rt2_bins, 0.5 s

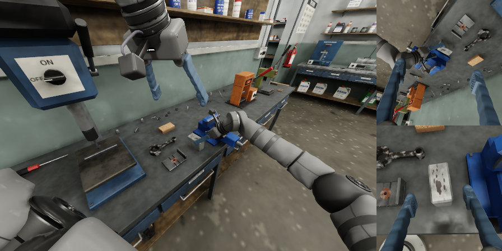R 629 204 106, 19 63 -75, 96 -28 1, 90. L 375 200 452, 45 -2 -89, -6 100 -5, 124. Head 26 35. Camera 99 38 583, 73 35 -58, 44 -90 0

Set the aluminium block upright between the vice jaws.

0 129 129 128 127 128 128 70 128 128 128 128 128 128 0 128 128
